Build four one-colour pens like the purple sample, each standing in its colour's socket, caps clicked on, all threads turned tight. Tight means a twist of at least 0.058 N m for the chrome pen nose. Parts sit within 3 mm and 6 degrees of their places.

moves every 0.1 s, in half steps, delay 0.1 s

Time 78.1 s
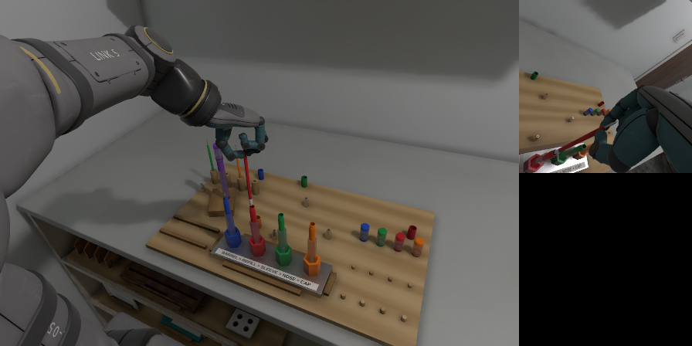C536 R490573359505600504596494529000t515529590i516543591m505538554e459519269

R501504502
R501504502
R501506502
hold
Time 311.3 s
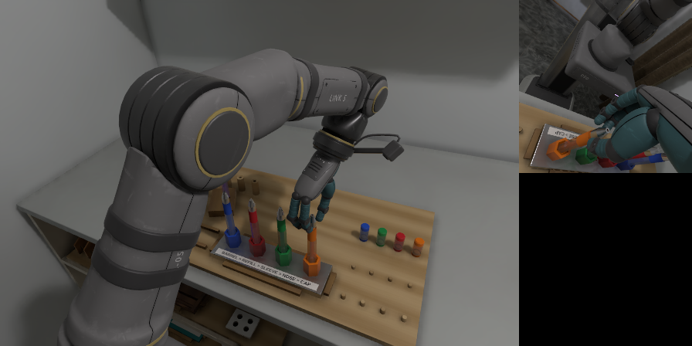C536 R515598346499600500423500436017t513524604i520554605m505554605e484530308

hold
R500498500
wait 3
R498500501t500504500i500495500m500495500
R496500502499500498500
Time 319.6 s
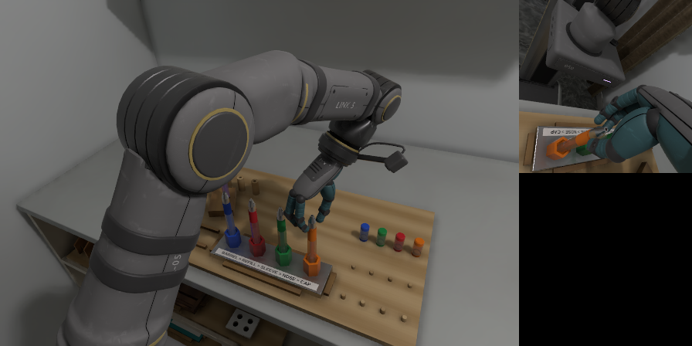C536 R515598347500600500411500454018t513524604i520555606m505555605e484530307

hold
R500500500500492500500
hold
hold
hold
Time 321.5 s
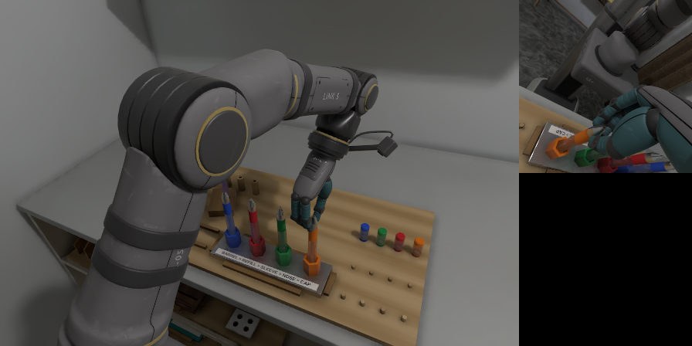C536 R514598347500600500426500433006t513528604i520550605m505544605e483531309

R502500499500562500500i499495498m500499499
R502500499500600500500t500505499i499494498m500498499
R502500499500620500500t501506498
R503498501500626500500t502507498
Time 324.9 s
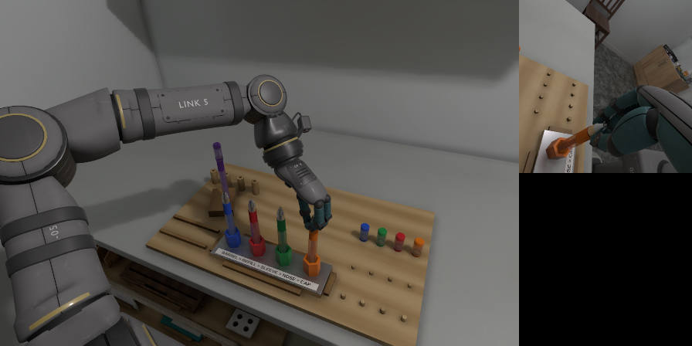C536 R514599346500600500553500415003t511530604i520551606m505540603e432544326

Rt501498500i500502499m500503500
Rt501497500i500503500m500504501
R501498502t501494500i500506499m500513501
Rt501496500i500505500m500516501
Ri500502500m500516501
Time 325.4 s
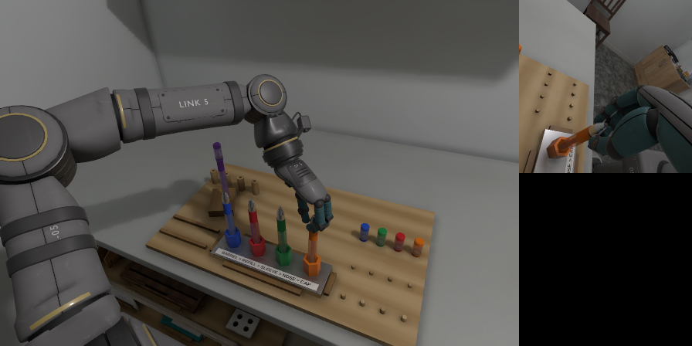C536 R514599347500600500553500415013t512526604i520555605m505547604e432544326

Ri500498500m500506501
R502498499500476500500m500500501
R502498499500432500500m500497501
R502498499500396500500
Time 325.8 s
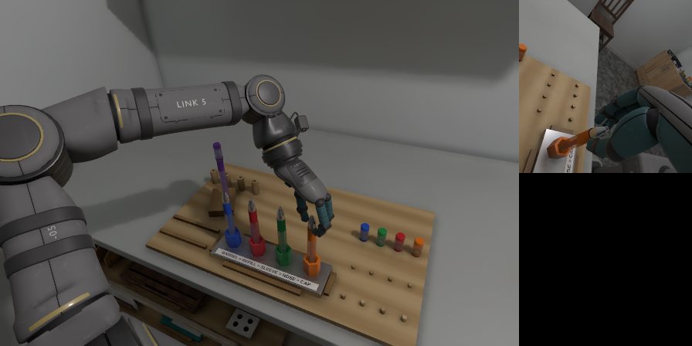C536 R515598347500600500567500426019t513524604i520555605m505556605e430541322

R502500499500378500500
R502500499500376500500
R503498501500376500500
R503498501499378498500
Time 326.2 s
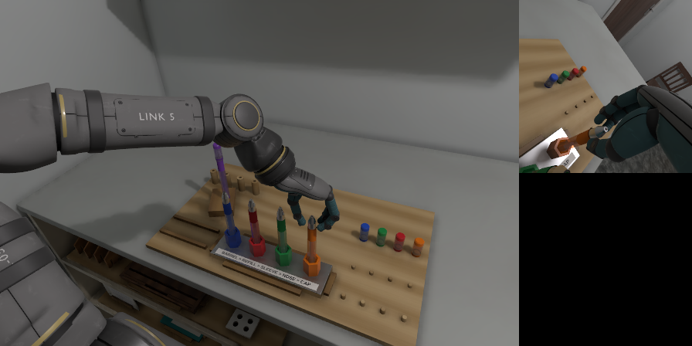C536 R514598346499600500599500486018t513524604i520555605m505555606e427532306

R503500501501384497500
R503502501500390500500
R503504501500396500500
R504504500500398500500
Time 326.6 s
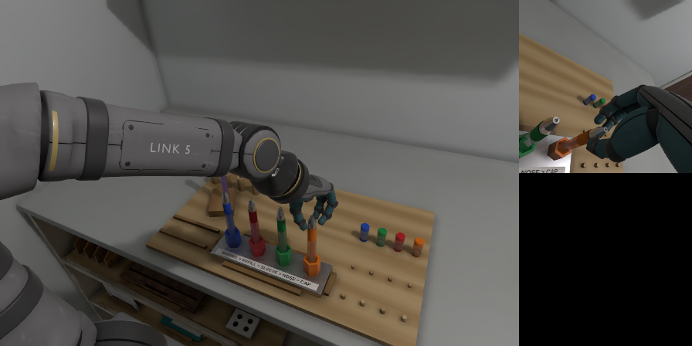C536 R514598347500600500582500557018t513524604i520555605m505555606e439521283

R504502498499398498500
R504500500499394498500
R504498503499390498500
R505498502502382499500
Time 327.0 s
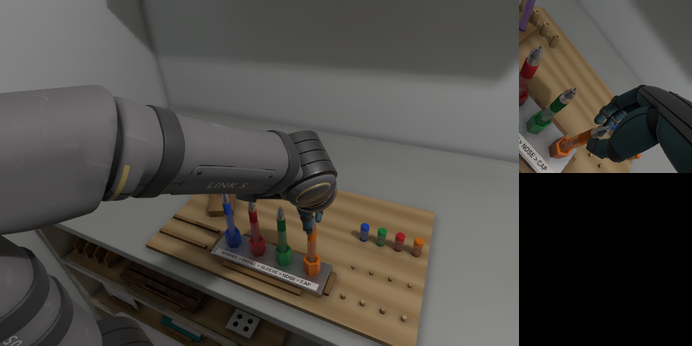C536 R515599346500600499528501596018t513524604i520555605m505555606e454518276

R504498503502378499500
R503498501502374499500
R501500502500374500500
R502500499498374501500e575530570
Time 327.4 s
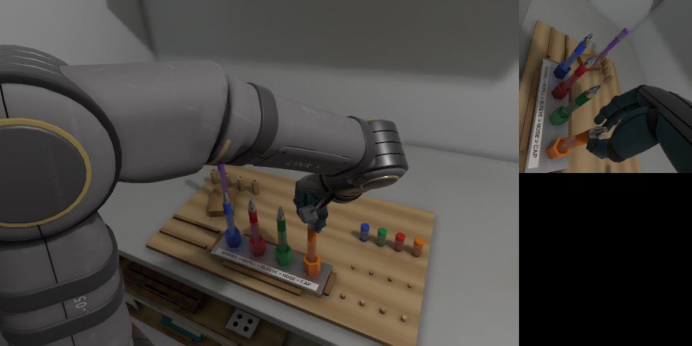C536 R515598347501600500451501587018t513524604i520555605m505555606e467519287

R500500500498376501500
R500500500499376503500
R498500501501376502500
R501500502500376500500
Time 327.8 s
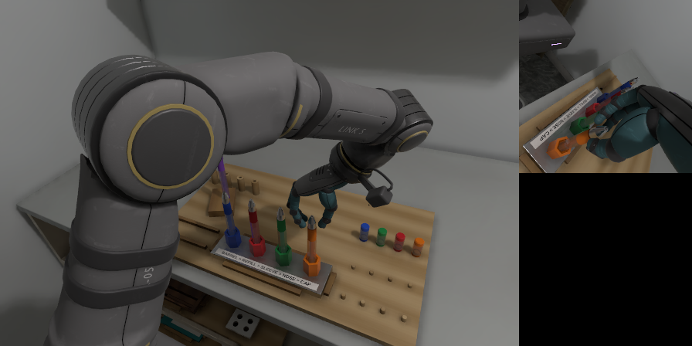C536 R515598347500600500401500514018t513524604i520555605m505555606e482527302

R500500500500376500500
R498500501498376501500
R498500501498396501500
R499498503500438500500
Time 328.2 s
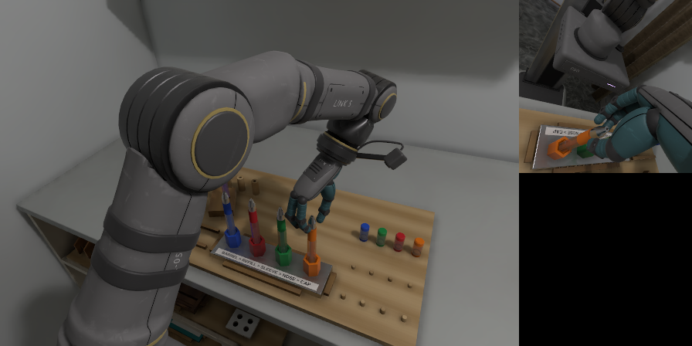C536 R515598347500600500415500447018t513524604i520555605m505555606e484530308

hold
hold
R502500499
hold
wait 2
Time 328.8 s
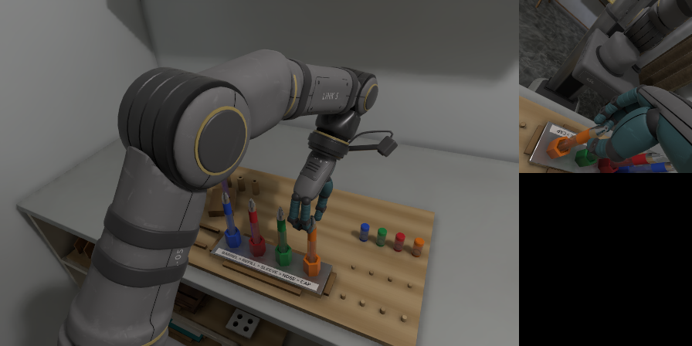C536 R515598347500600500426500432018t513524604i520555605m505555606e483531310

R499500498
hold
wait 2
Rt500502500i500498500m500497499
Rt500504500i500496500m500494499
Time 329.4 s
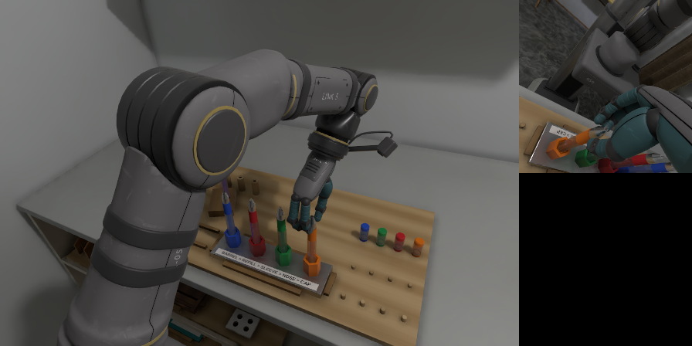C536 R515598347500600500426500433018t513524604i520555605m505555606e483531310

Rt500504500i500496500m500494500
Rt500504500i500495500
Rt500504500i500495500m500496500
Rt500504500i500495500m500495500
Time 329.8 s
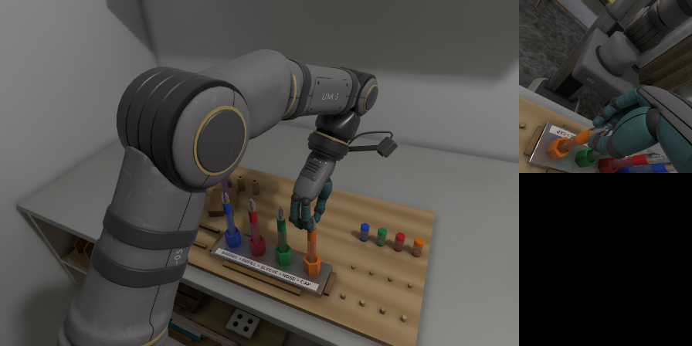C536 R515598347500600500426500433009t513528605i521550605m505549606e483531310

Rt500499500i499500500m500494500
Rt500506498i499497499m500498499
Rt501512496i498495498m500497497
Rt501514495
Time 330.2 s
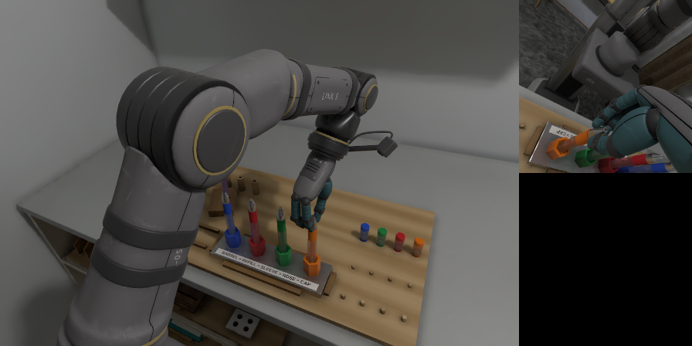C536 R515598347500600500426500433007t513528605i520548605m505546606e483531310

R500500500500504500500t501512496m500496498
R500500500500540500500i499493498
R502500499500582500500t501511497m499494498
R503500501500612500500
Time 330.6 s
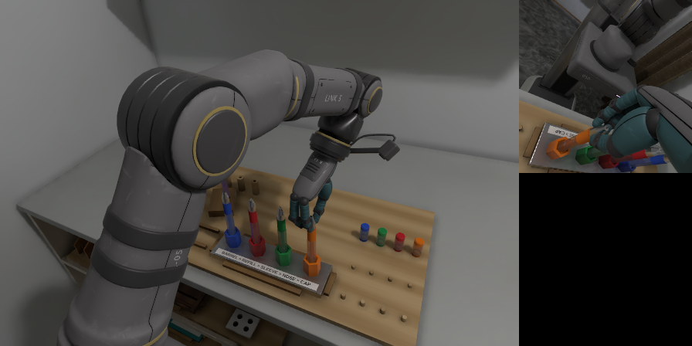C536 R514598347500600500412500452005t512530604i521548606m506547605e484530308

R503500501500620500500t502513496i498493497m499494497
R503500501500622500500t503515495i498492497m500494497
R502500499500620500500t504516494m500494497
R502500499500620500500
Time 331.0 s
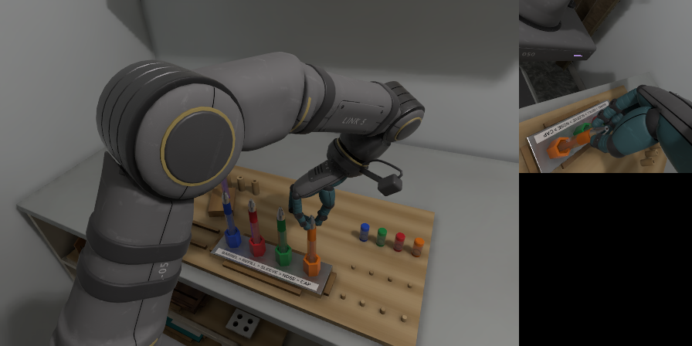C536 R515598347501600499402501519004t511530604i520548605m505546605e482527303

R502500499500620500500
R502500499500622500500
R500500500502622499500
R500500500502622499500
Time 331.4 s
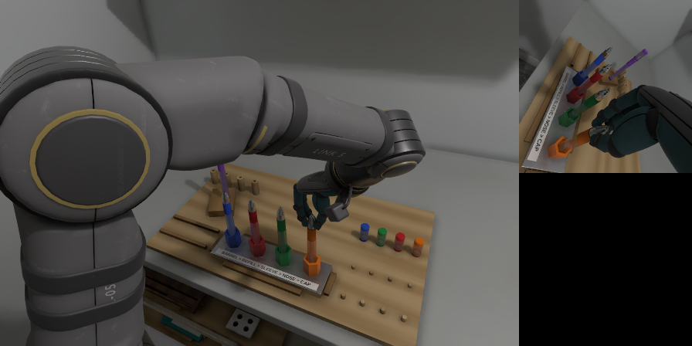C536 R515599347500600499445501583004t512530604i521548606m505547605e473521292

R500500500500620500500
R502500499500618500500
R502500499500616500500
R500500500502610499500e428504480
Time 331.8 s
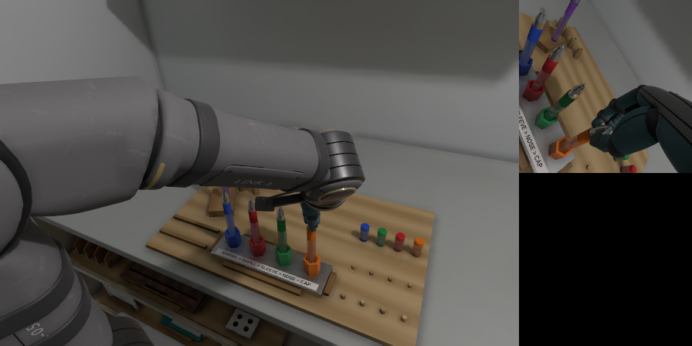C536 R515599346499600499519501598004t512530604i521548606m505547605e458518279

R501500502501604497500
R502498504499600498500i497491496
R502498504500604500500
R499498503503610501500e412534589
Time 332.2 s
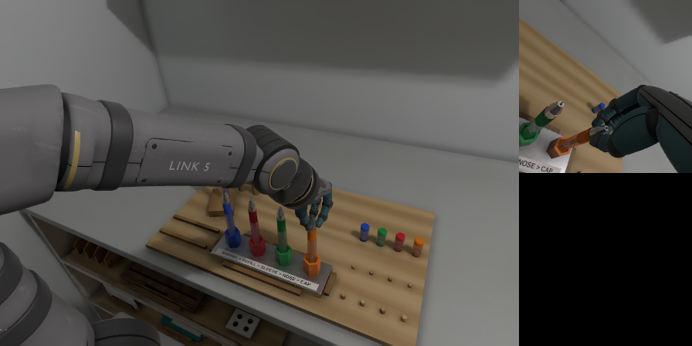C536 R515598346500600499577501564004t512531604i520548606m505547605e445519279

R501500502502616499500
R501504502500620500500
R501504502500622500500e455566625
R501504502500618500500
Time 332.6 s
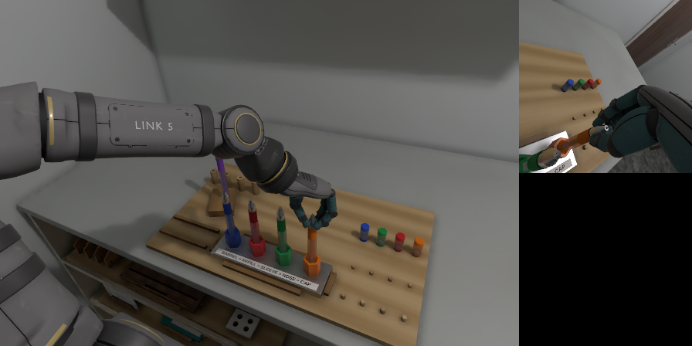C536 R515598346500600500600500494004t512530604i520549605m505546605e429527297

R501504502500606500500
R501504502501592502500
R500502500501582502500
R502500499501572502500
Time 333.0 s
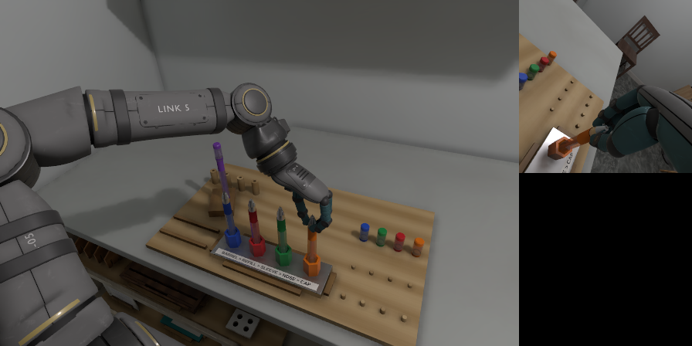C536 R514599347500600500574500433004t512530604i520549605m505547605e428539318

R502500499500548500500
hold
hold
hold
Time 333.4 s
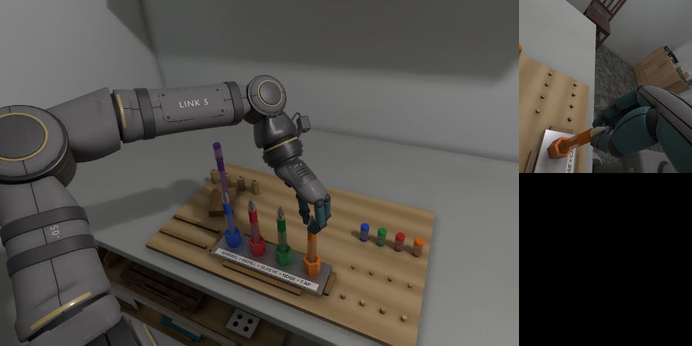C536 R514599347500600500553499415004t511531604i520548605m505547605e432543326

Rt504510497i499493498m500495498
Rt501503499i500498499m500498499
Rt500499500i500501500m500501500
Rt500499500i499502500m500502500
Rt500498500i500502500m500502500
Rt500498500i500503500m500503500
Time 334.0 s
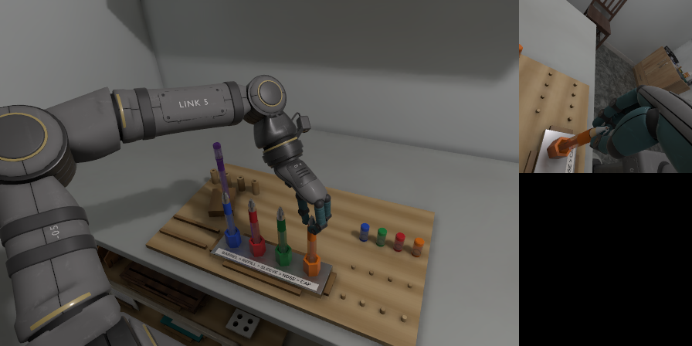C536 R514599347500600500554500416008t510529604i520550605m505549605e432543326

Rt501496500i500504500m500505500
Rt502496500i500504500m500505500
Rt502497500i500502500
hold
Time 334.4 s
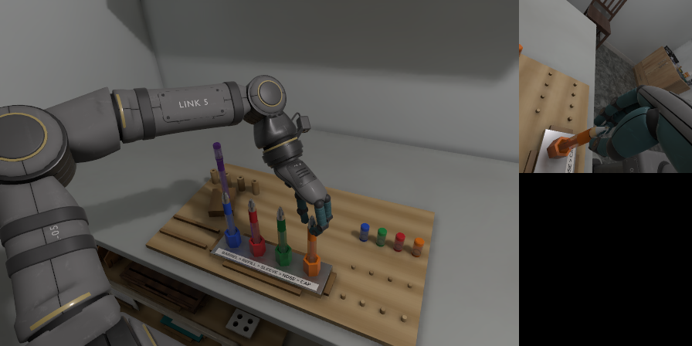C536 R514599347500600500554500416015t511525604i520554605m505553605e432543326

R503500501500492500500
R503500501500464500500
R502498499500436500500
R499498498500418500500
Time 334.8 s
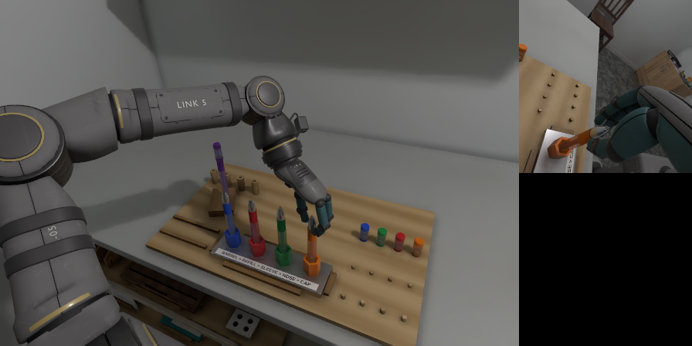C536 R515599347500600500560500420018t512524604i520554605m505555605e431542324

R500500500500412500500
R502500499500410500500
R502500499500418500500
R502502499500448500500
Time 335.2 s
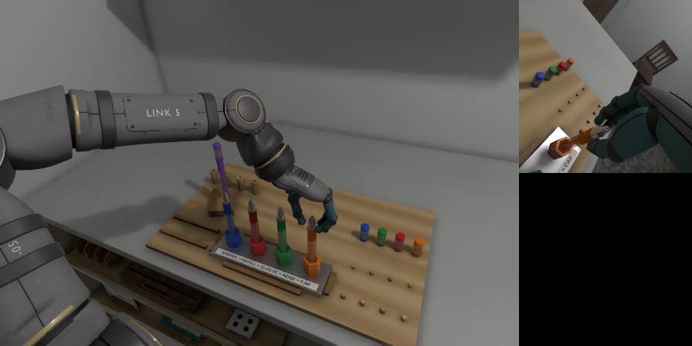C536 R514599347500600500596500471018t512524604i520554605m505555605e427531306

R503502501500478500500
R503500501
hold
hold
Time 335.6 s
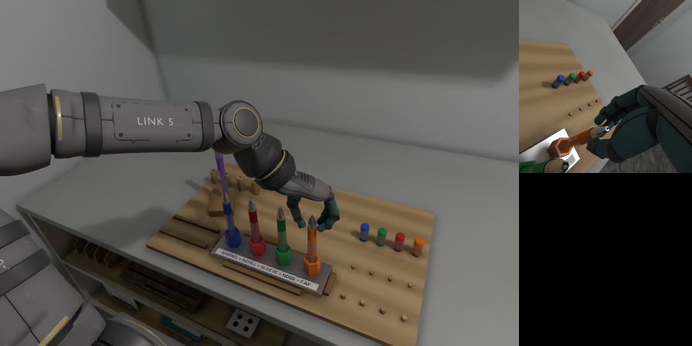C536 R514599346500600500599500487018t512524604i520554605m505555605e428530303

hold
hold
hold
R503498501
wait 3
Rt500503500i500497500m500496500
Rt500504500i500495500m500495500
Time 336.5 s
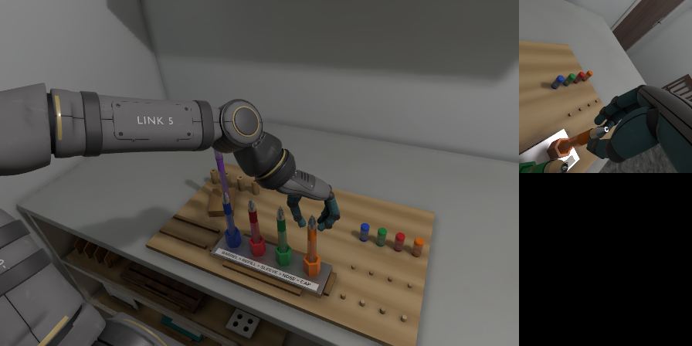C536 R515599347500600500599500487017t512524604i520554605m505554605e428530303

R502500499t500504500i500495500m500495500
Rt500504500i500495500m500495500
Rt500504500i500495500m500495500
Rt500499500i500494500m500494500
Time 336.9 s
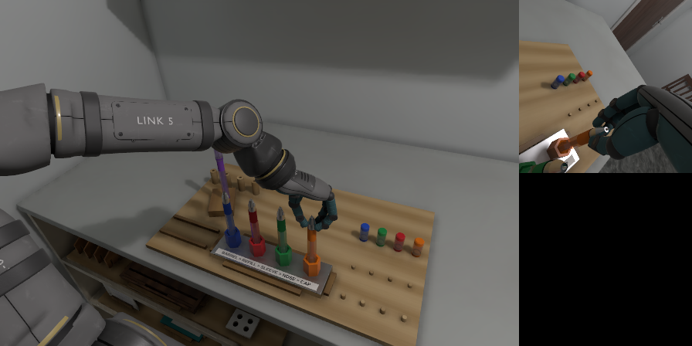C536 R515599346500600500599500487009t512528604i520549606m505549606e428530303

Rt501504499i499498499m500498499
R502500499498504501500t502513496i499495498m500496497
R501502502498528501500t503521492i498493496m500494495
R501500502500554500500t502521492i498492496m499492495
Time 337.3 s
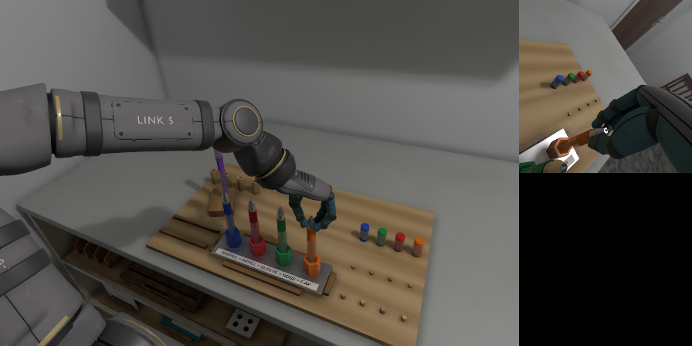C536 R515599346500600499599500484006t513529604i520548606m505547605e428530303

R501500502500572500500t502520492i498489495m499490495
R501500502500578500500i498489496
R502500499500578500500t504518493
R502500499500574500500t506518493
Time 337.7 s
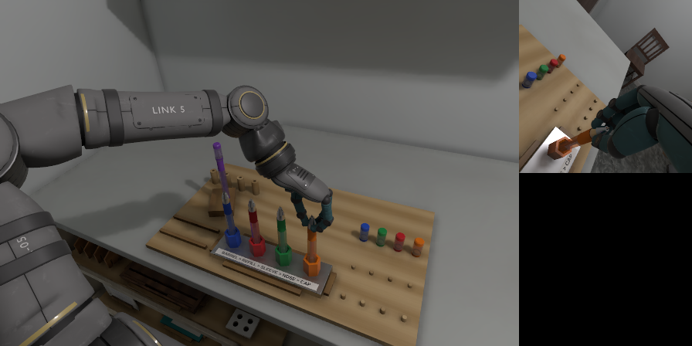C536 R514599347500600499582500442003t510531603i521546605m505548605e427536315

R502500499501550502500t507512496i497494498m500492497
hold
Rt508513495i497493497m500492496
R502500499500500500500t508515494i497491496m500491495
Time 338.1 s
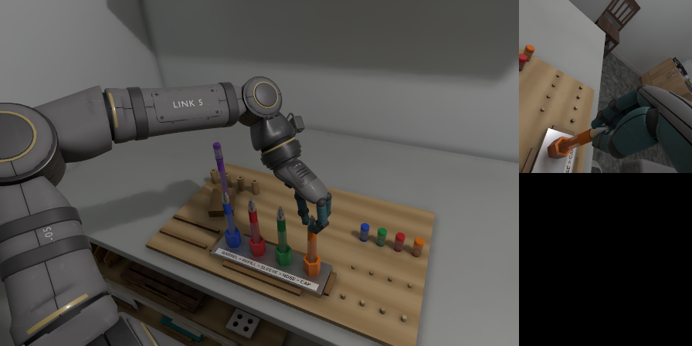C536 R515599347500600500562500422004t510530604i521547605m505547605e431542323

Rt507518493i497489495m500490495
Rt505514495i498492497m500493497
Rt501505499i499497499m500498499
Rt499500500i500501500m499501500
Rt500499500i500501500m499502500
Rt501498500i500502500m500502500
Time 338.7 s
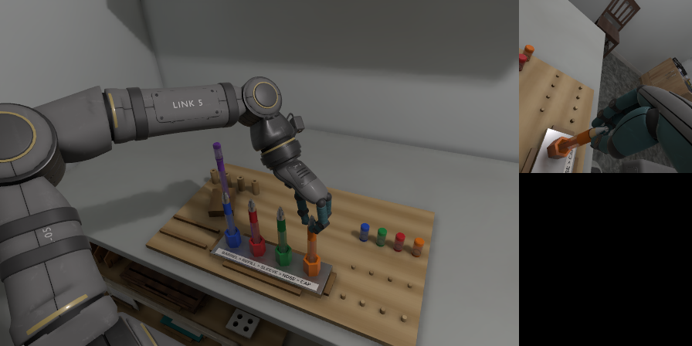C536 R515599347500600500562500422007t509529604i521549606m505549605e431542323

Rt501498500i500502500m500503500
Rt501495500i500506500m500506500
Rt501495500m500505500
Rt502497500i499504500
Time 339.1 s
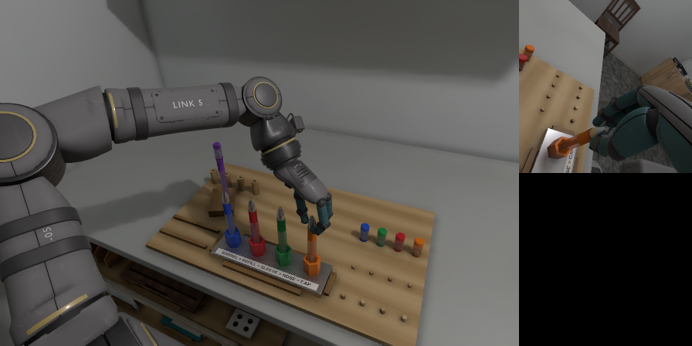C536 R515599347500600500562500422014t510526604i521552606m505553605e431542323

hold
R500500500500496500500
R502500499500468500500
R502500499500438500500
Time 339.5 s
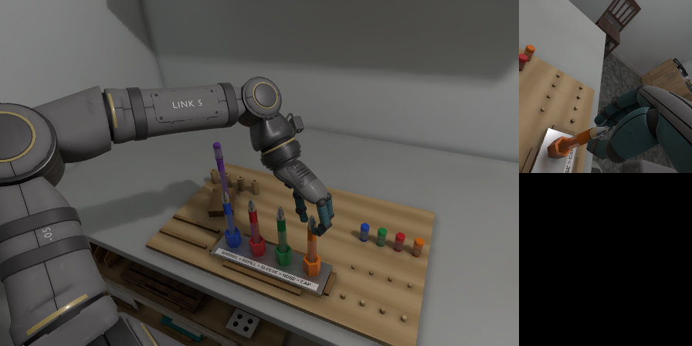C536 R514599347500600500564500423018t512524604i520555606m505555605e431542323

R502498499500418500500
R502498499500412500500
R502500499500410500500
R502502499500416500500
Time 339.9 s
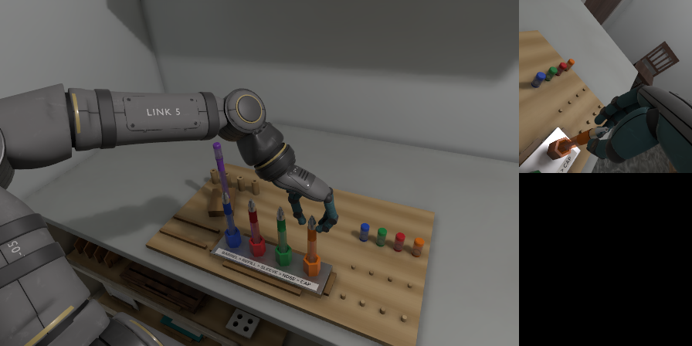C536 R515598347500600500594500465018t512524604i520555606m505555605e427534311

R502502499500444500500
hold
hold
R501500502500500500500
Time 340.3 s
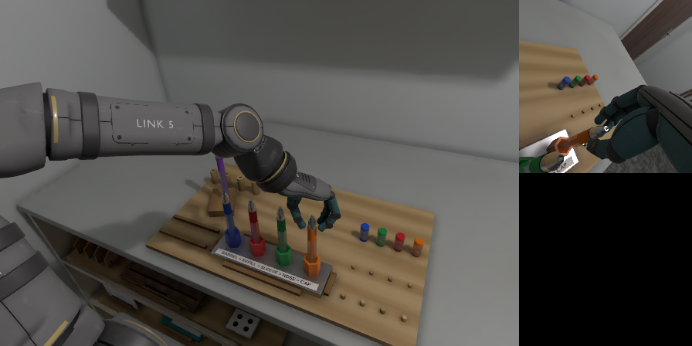C536 R515599346500600500600500497018t512524604i520555606m505555605e429528299

hold
Rt501502501i500496500m500497500
Rt501504501i500494500m500495500
Rt500505500i500494500m500495500
Rt500506500i500493500m500495500
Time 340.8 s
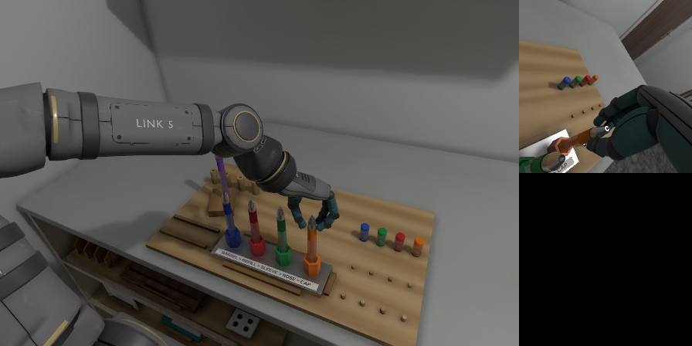C536 R514599347500600500600500497013t513526605i520551606m505552606e429528299

Rt500506500i500493500m500495500
Rt500501500i500497500m500495500
Rt501506498i499496498m500498498
Rt501514495i498494497m500495497
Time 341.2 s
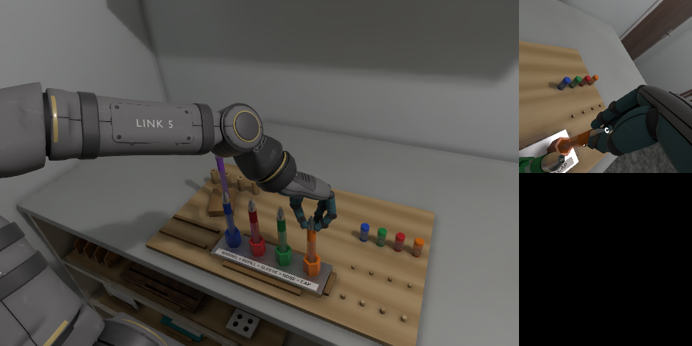C536 R515599347500600500600500497007t512527606i520547607m505548606e429528299

Rt502522491i498491496m500493495
Rt502522491i498490496m500491495
R502500499500504500500i498489496m499490495
R502498499500528500500m499489495
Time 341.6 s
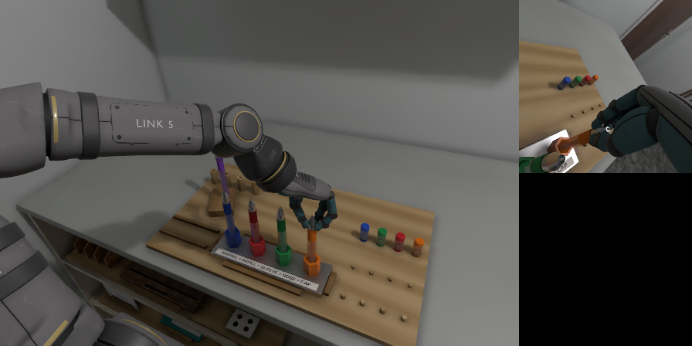C536 R515599346500600500600500497004t513531604i520547606m506549605e429528300

R503498501500556500500t501514495i498493497m499491496
R501500502500572500500
R501500502501578502500t503514495
R502500499501578502500
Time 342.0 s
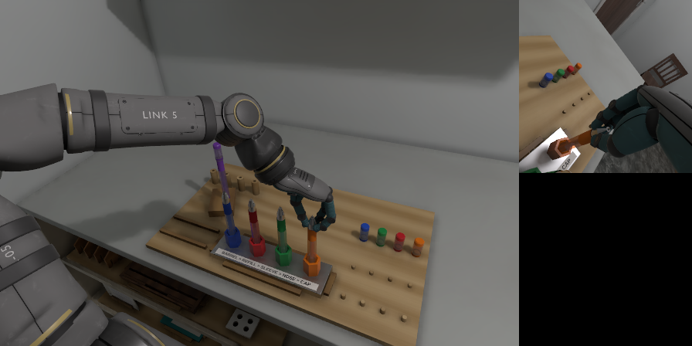C536 R515599347500600500593500463004t510531604i520545605m505549605e427532308

R502500499498574501500
R502500499498550501500
Rt507514495
hold
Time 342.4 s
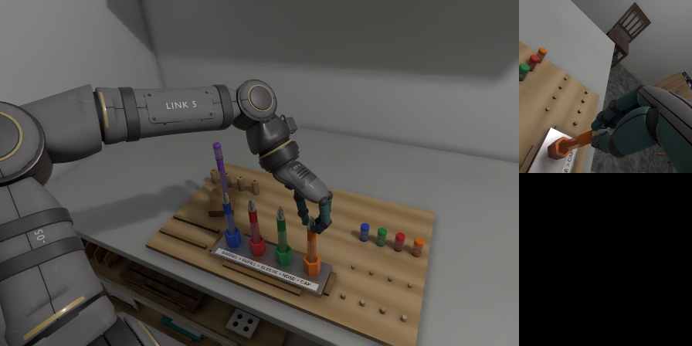C536 R515599347500600499570500429004t510530604i520544605m505549606e430540321

Rt507515494m500490495
Rt506517494i498494498m500489495
Rt505514495i499495498m500491496
Rt501505499i500498500m499497499
Rt499499500i500501500m499500500
Rt500499500m499501500
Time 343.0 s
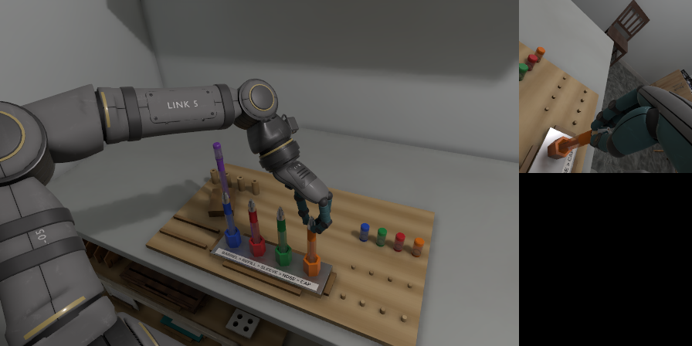C536 R515599347500600500570500429004t511530604i520545605m506550606e430540321

Rt500498500i500502500m500502500
Rt501498500i500503500m500502500
Rt501495499i500509500m500505499
Rt501491500i500513500m500508499
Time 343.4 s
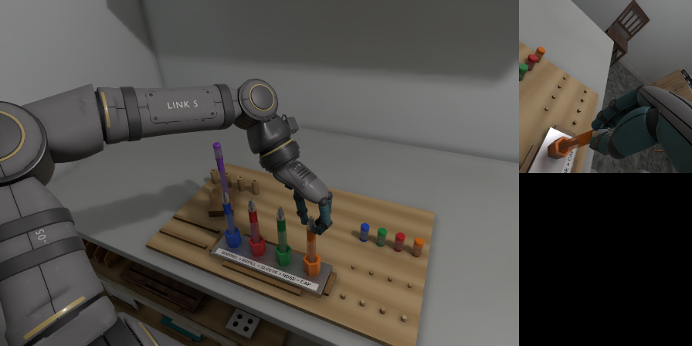C536 R515599347499600500570500429009t510528604i520547605m505552606e430540321

Rt501493500i499513500
Rt501495500i500507500m500504500
Rt501498500i500502500
hold
